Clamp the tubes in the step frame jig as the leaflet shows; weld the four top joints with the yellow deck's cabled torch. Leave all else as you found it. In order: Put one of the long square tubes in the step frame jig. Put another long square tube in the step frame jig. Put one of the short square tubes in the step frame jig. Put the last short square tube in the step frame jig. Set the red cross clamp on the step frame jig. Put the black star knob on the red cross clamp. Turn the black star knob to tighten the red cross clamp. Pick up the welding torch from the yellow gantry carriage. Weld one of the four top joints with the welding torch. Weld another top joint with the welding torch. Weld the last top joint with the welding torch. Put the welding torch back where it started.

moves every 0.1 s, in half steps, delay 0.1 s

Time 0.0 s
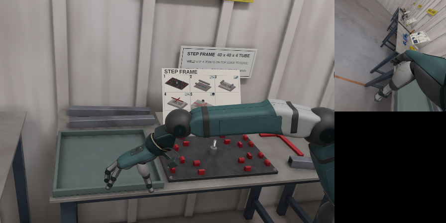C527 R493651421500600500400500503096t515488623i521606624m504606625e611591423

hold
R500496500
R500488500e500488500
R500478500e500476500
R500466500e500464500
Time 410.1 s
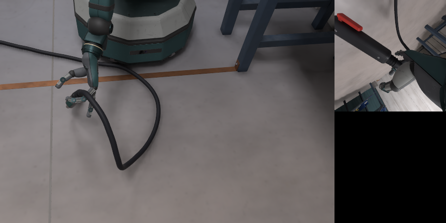C554 R441695404426518436564546439071t515513624i525636605m505561625e472592497

hold
Rt500502500m499496500
Rt500503500m500486493
hold
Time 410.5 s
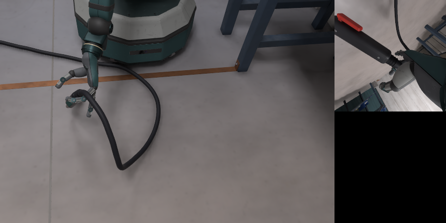C554 R441695404426518436564546439068t515514624i525636605m504558624e472592497

Rm501487492
Rm500488491
Rm500488491
Rm500489491
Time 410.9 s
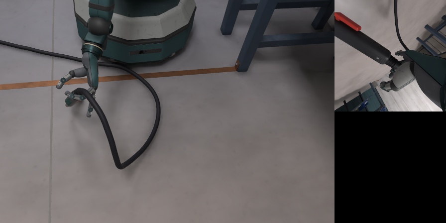C554 R441695404426518436564546439059t515516624i525636605m505544614e472592497

Rm500491492
hold
hold
hold
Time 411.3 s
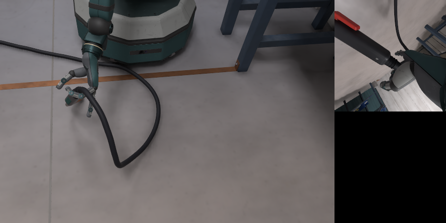C554 R441695404426518436564546439055t515516624i525636605m505537608e472592497

hold
R505496497
R505496494 B498500500
R507496488 B494500500
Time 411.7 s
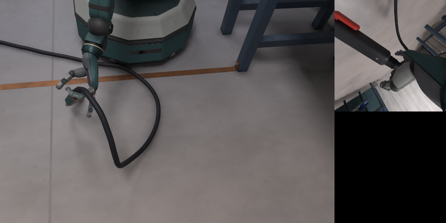C554 R441695404426518436564546439055t515516624i525636605m505537608e472593497

R508496483 B491500501
R511498478501498497500 B489500502
R514496478 B489500503
R513494484 B491500503
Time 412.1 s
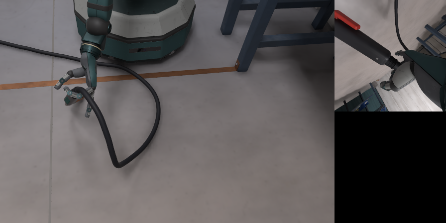C554 R440695404426518435565546439055t515516624i525636605m505537607e471594500

R512496489 B494500503
R508496494501500497500
R502496499
R498496501
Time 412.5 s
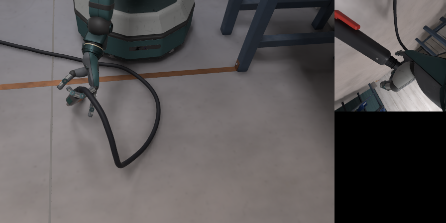C554 R442695404427518434566546440055t515516624i525636605m505537607e472595501

R496496501501502497500
hold
R503496501
hold
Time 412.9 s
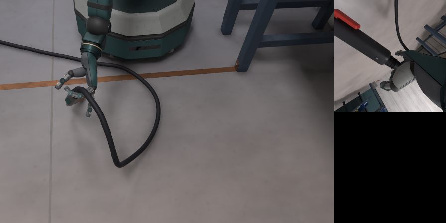C554 R440695404426519435565546439055t515516624i525636605m505537607e471595501

R507494500
R509496499
R509496499
R500498500500500500500
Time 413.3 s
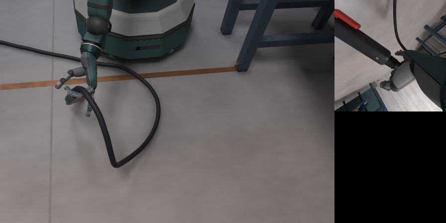C554 R441695404426518435565545439055t515516624i525636605m505537607e471595501

R498498501
hold
hold
hold
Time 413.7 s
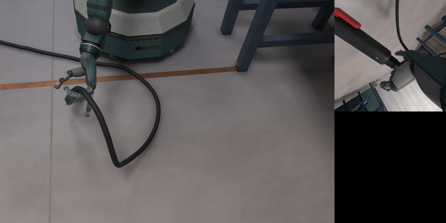C554 R440695404426517435565546439055t515516624i525636605m505537607e471595501

hold
hold
hold
hold
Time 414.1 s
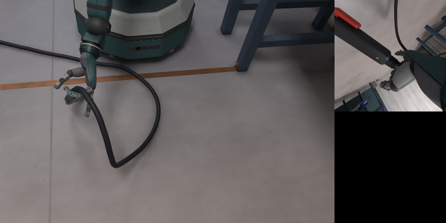C554 R440695404426517435565546439055t515516624i525636605m505537607e471595501

R515488504
R527480511499498496500
R535472515499496496500
R536472517499496496500
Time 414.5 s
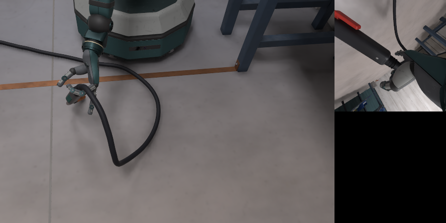C554 R443693406427518434566545440055t515516624i525636605m505537607e473592503

R536472517498496494500
R538474517
R538474517498496494500
R537474518
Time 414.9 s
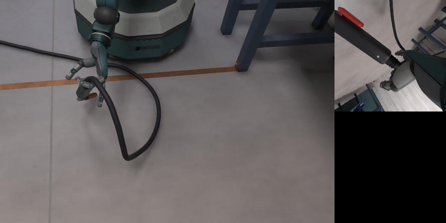C554 R450688410430518431568543441055t515516624i525636605m505537607e476587507

R533474516501496494500
R532476515499496496500
R521486510
R511492502
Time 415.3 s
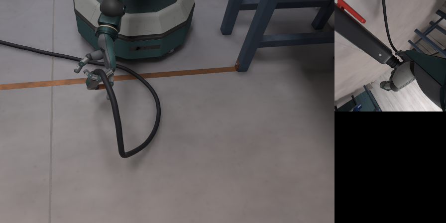C554 R456684413431519430570542442055t515516624i525636605m505537607e478584511

hold
hold
hold
hold
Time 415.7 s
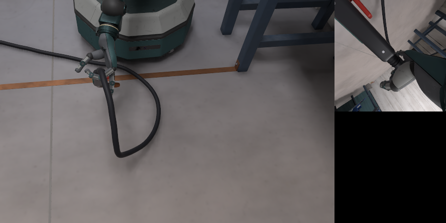C554 R456684413431519430570542442055t515516624i525636605m505537607e478584511

hold
hold
B499500500
B498500500
